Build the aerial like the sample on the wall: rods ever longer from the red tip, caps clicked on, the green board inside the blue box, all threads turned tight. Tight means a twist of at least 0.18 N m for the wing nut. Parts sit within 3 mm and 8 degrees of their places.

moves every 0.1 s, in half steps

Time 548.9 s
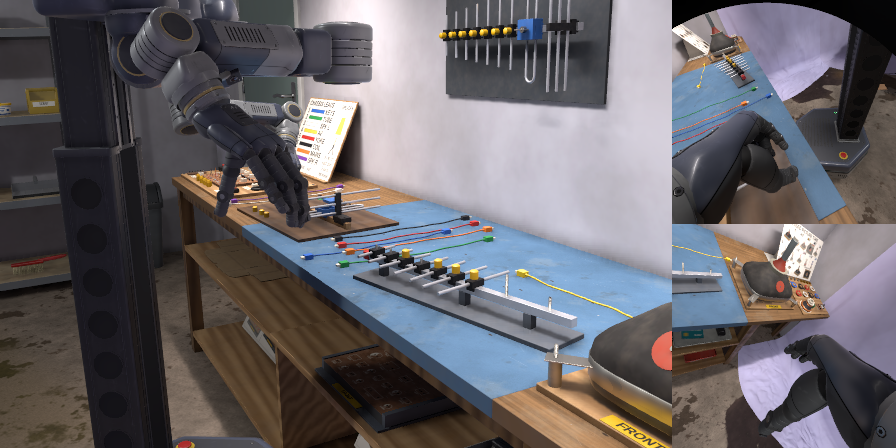C515 R473548455500600500591500458096t515488623i521606624m504606625r487607622l472604602e501501514 L452587693463591481465505594014t515474625i516432625m507457574r490460566l479461560e405533685

L483506568501510506500e539462538
L492504526
hold
hold
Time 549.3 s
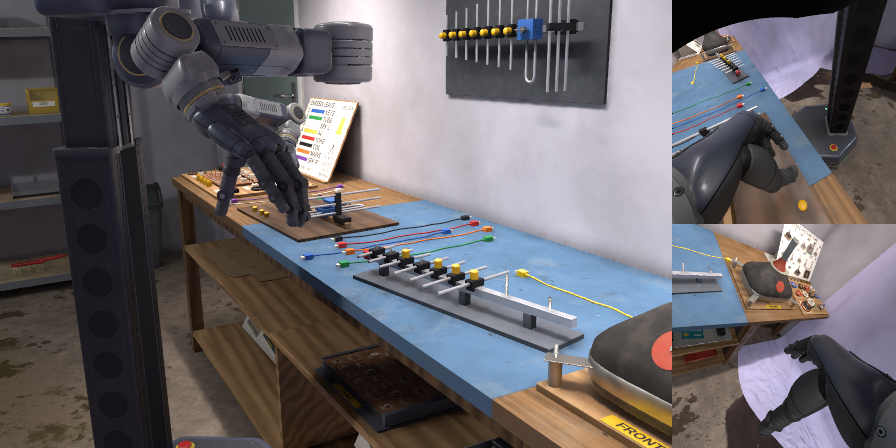C515 R473548455500600500591500458096t515488623i521606624m504606625r487607622l472604602e501501514 L450588703460590483469505595014t515474625i516432625m507457574r490460566l479461560e410528690

L495500497
L498500498500502500500
L495504505501496494500
L490508514506484485500
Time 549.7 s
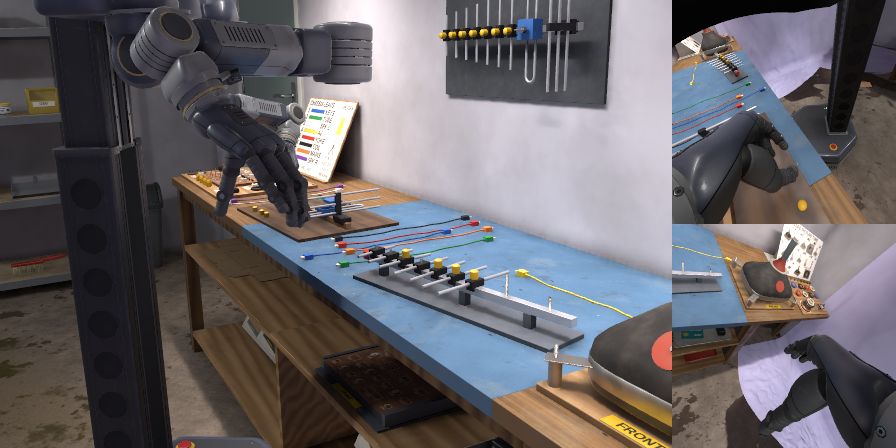C515 R473548455500600500591500458096t515488623i521606624m504606625r487607622l472604602e501501514 L450588703461591483469505595014t515474625i516432625m507457574r490460566l479461560e410529690

L487512520509474478500
L487512522510472476500
L487514522512474476500
L487516522514474475500
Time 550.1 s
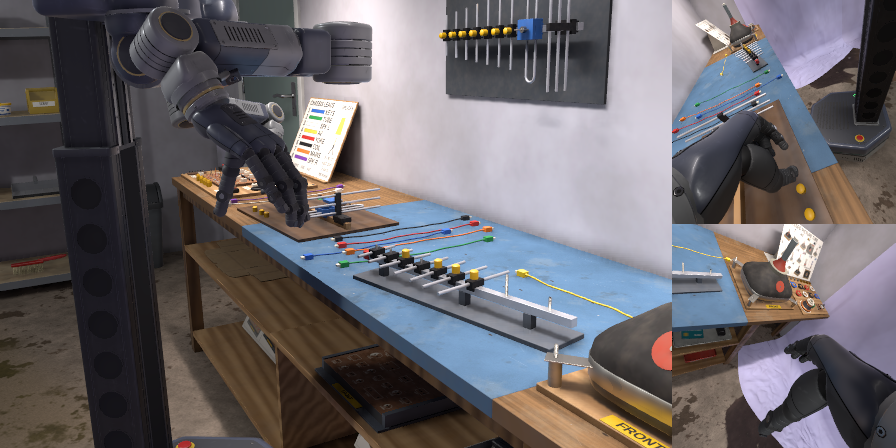C515 R473548455500600500591500458096t515488623i521606624m504606625r487607622l472604602e501501514 L448591708480597484451504587014t515474625i516432625m507457574r490460566l479461560e401531684

L487520520515472477500
L489526520517472477500
L489534518515476481500
L490544514512482486500
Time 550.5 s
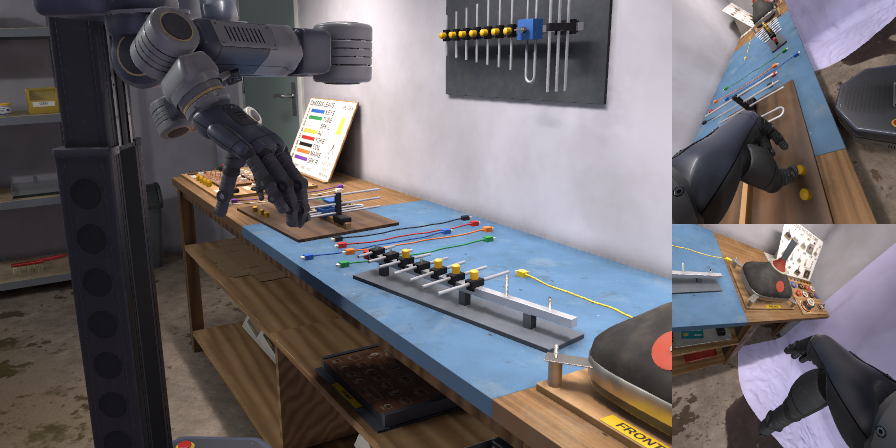C515 R473548455500600500591500458096t515488623i521606624m504606625r487607622l472604602e501501514 L447597713499600493435504576014t515474625i516432625m507457574r490460566l479461560e395536676

L493538507507490491500
L496518503
L500504500502500500500
hold
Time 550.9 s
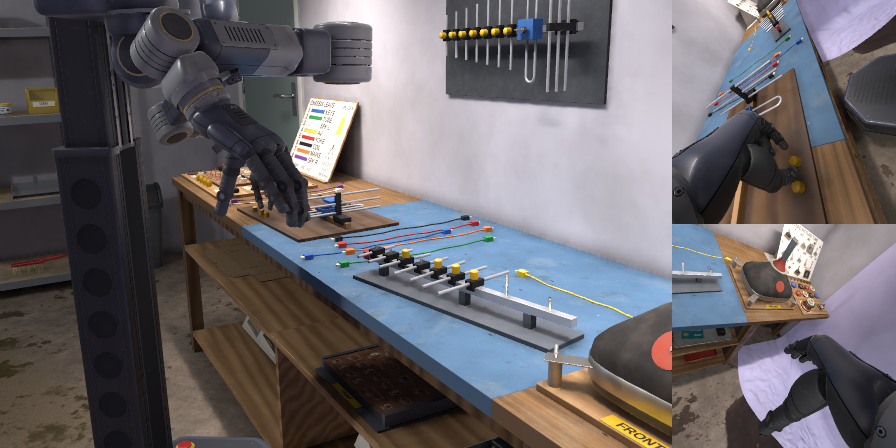C515 R473548455500600500591500458096t515488623i521606624m504606625r487607622l472604602e501501514 L447603714503600496432505573014t515474625i516432625m507457574r490460566l479461560e394539674

L498498498
hold
hold
L497498496
hold
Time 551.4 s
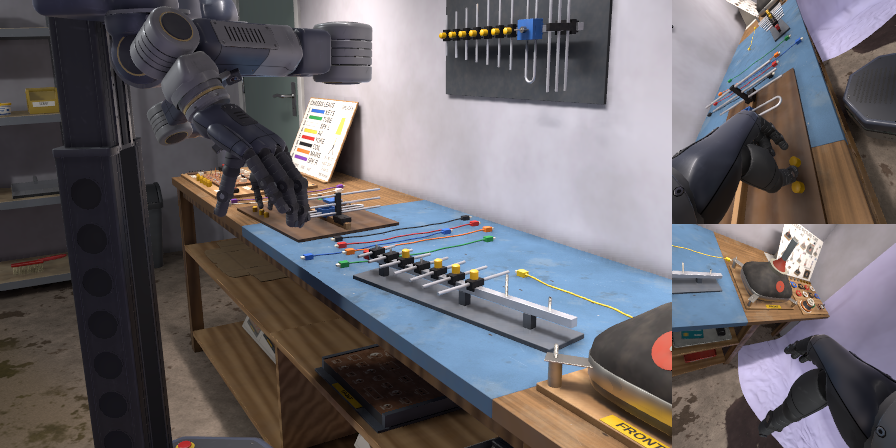C515 R473548455500600500591500458096t515488623i521606624m504606625r487607622l472604602e501501514 L446603714503600497432504573014t515474625i516432625m507457574r490460566l479461560e394539673

hold
hold
L497508496
L497518494
L497522494
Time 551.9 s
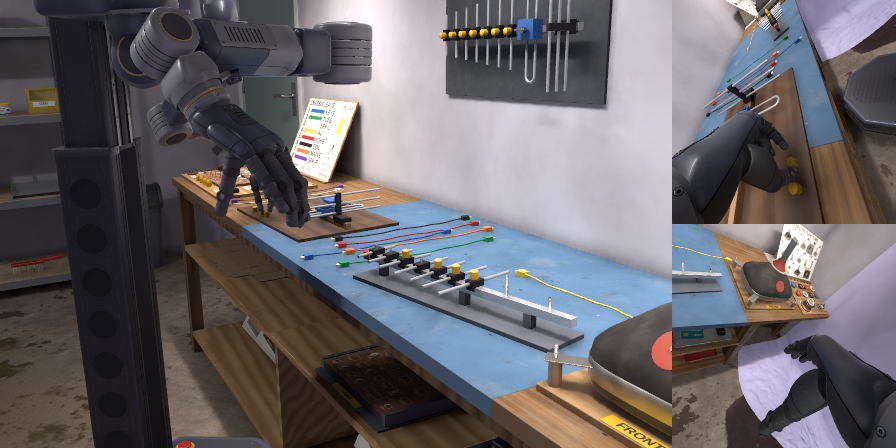C515 R473548455500600500591500458096t515488623i521606624m504606625r487607622l472604602e501501514 L446605713503600496432504573014t515474625i516432625m507457574r490460566l479461560e394540673

L500520498
L502514502
L505506505
hold
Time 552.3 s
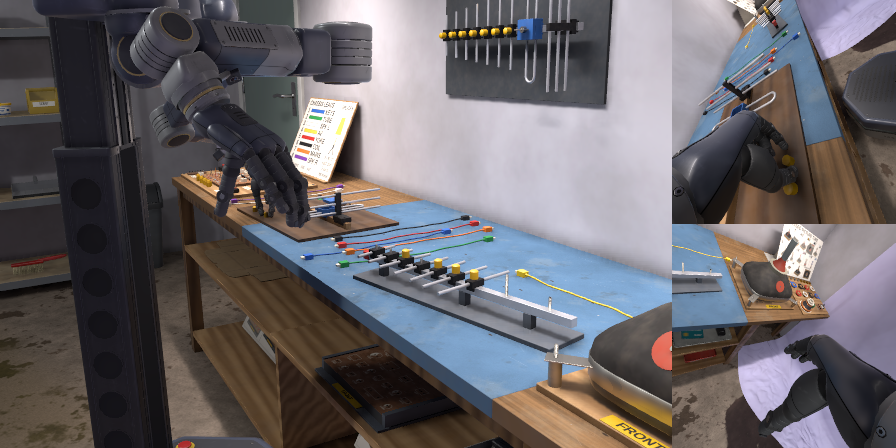C515 R473548455500600500591500458096t515488623i521606624m504606625r487607622l472604602e501501514 L447608714503600496432504573014t516474625i516432625m507457574r490460566l479461560e396541673

hold
hold
Lt499494500i499504500
hold
Lt500494500i500504500
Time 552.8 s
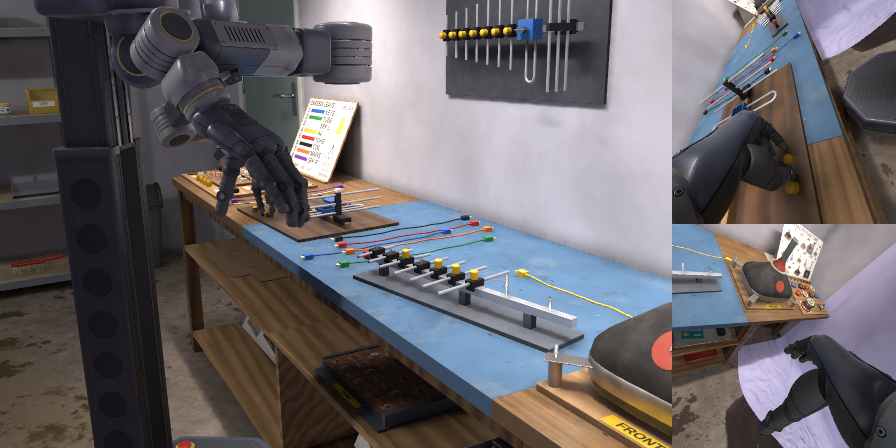C515 R473548455500600500591500458096t515488623i521606624m504606625r487607622l472604602e501501514 L447608714503600497432504573009t515470625i515435625m507457574r490460566l479461560e396541674

Lt500494500i500505500
Lt500495500
Lt500495500i501505500
Lt500497499i500502499
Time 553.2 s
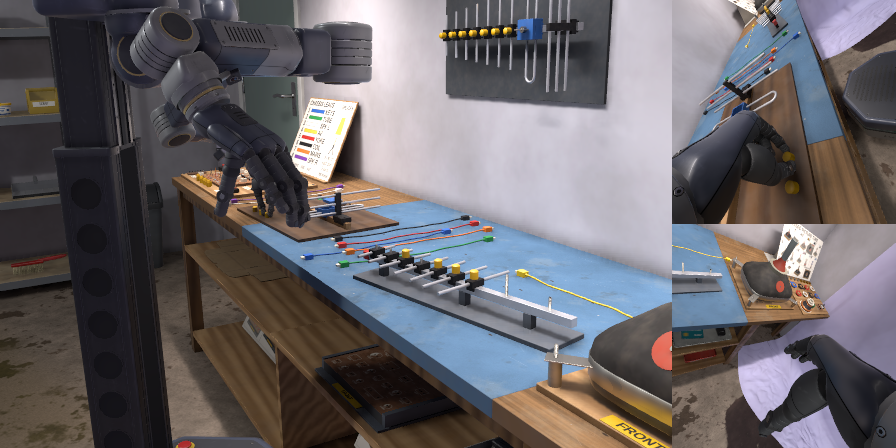C515 R473548455500600500591500458096t515488623i521606624m504606625r487607622l472604602e501501514 L447608714503600497432504573003t515466625i515438626m507457574r490460566l479461560e396541674

Lt501493497i501506498m500500499r500500499l500500499
Lt501489496i502510497m500500497r500500497l500500497
Lt501488496i502511496l501500497
L498492500t501490497m500500497r500500497
